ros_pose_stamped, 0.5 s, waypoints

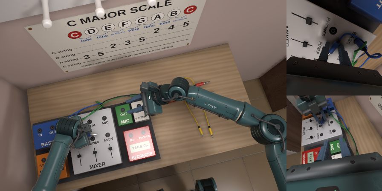R 561 166 165, 5 80 -60, 100 -7 -1, 28. L 511 368 73, 1 -1 -100, 98 18 0, 26. Base. Camera 347 155 1039, 27 -5 -96, -23 -97 -1
right_pose: {position: {x: 0.5610, y: 0.1659, z: 0.1650}, orientation: {x: -0.656, y: -0.608, z: -0.324, w: 0.309}}
right_gripper: {position: 0.0284}
left_pose: {position: {x: 0.5112, y: 0.3680, z: 0.0729}, orientation: {x: 0.641, y: 0.768, z: -0.003, w: 0.006}}
left_gripper: {position: 0.0264}
base: {forward: 0.0000, left: 0.0000, turn_left: 0.000}

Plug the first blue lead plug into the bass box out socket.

left_pose: {position: {x: 0.5112, y: 0.3674, z: 0.0763}, orientation: {x: 0.640, y: 0.767, z: -0.032, w: 0.039}}
